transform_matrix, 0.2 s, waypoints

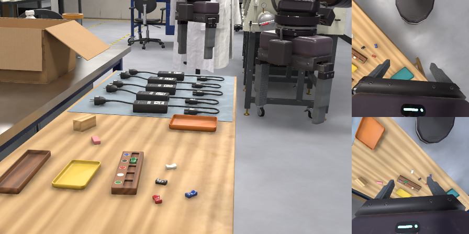R 380 -406 288, 5 3 -100, -1 100 3, 89. L 496 -19 264, 0 0 -100, 0 100 0, 110. Camera 1082 432 475, -58 -75 -31, -80 61 2
right matrix: -0.999 -0.008 0.046 0.380 -0.007 1.000 0.027 -0.406 -0.047 0.027 -0.999 0.288; gripper: 0.089
left matrix: -1.000 0.000 -0.002 0.496 0.000 1.000 0.001 -0.019 0.002 0.001 -1.000 0.264; gripper: 0.110

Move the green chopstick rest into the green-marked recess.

right matrix: -0.986 -0.041 0.162 0.388 -0.025 0.995 0.100 -0.412 -0.165 0.094 -0.982 0.268; gripper: 0.053
left matrix: -1.000 0.000 -0.001 0.496 0.000 1.000 0.001 -0.020 0.001 0.001 -1.000 0.263
